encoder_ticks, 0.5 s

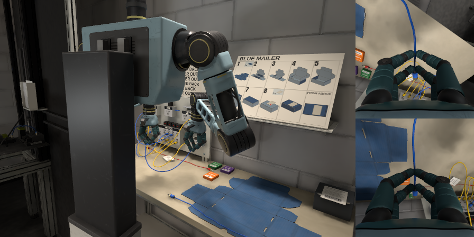R joints 10 21 -43 118 25 -103 -34, 347 -67 187, 6 11 -99, 8 99 12, 0, tips 19 -8 130, 19 6 130, -19 8 131, -19 -8 131. L joints -4 27 -32 131 22 -110 -26, 294 149 190, 0 0 -100, -32 95 0, 1, tips 19 9 130, 19 -8 129, -19 -8 130, -19 8 130. Torso joints 933. Base. Camera -504 -500 520, 83 51 -21, 53 -85 2
2163,2284,1558,3395,2330,880,1660,0,19,-8,130,19,6,130,-19,8,131,-19,-8,131,1999,2360,1678,3538,2293,795,1749,1,19,9,130,19,-8,129,-19,-8,130,-19,8,130,933,0,0,2048

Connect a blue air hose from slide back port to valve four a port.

2164,2283,1557,3395,2330,880,1660,0,19,-3,128,19,-2,126,-19,-3,126,-19,1,126,1999,2360,1679,3538,2294,795,1749,0,19,4,128,19,0,126,-19,0,127,-19,0,126,934,1,5,2048
